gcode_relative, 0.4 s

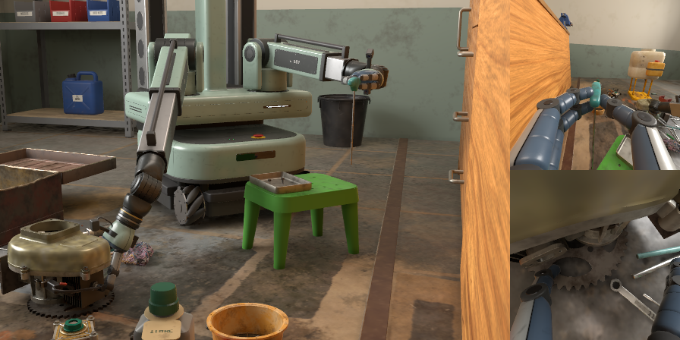R 590 -589 24, 0 -54 -84, -99 -13 8, 126, tips 0 -62 149, 12 102 130, -12 102 130. L 658 103 469, 64 -77 0, -77 -64 0, 5, tips 0 13 145, 12 -10 145, -12 -8 146. Camera 1989 -899 585, -87 45 -21, 46 89 0

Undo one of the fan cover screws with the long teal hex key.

T1 G91 G1 X3.4 Y5.0 Z0.9 A-0.1 B-0.1 C0.5 S126.1
T2 G91 G1 X0.0 Y0.0 Z0.0 A0.0 B0.0 C0.0 S0.0
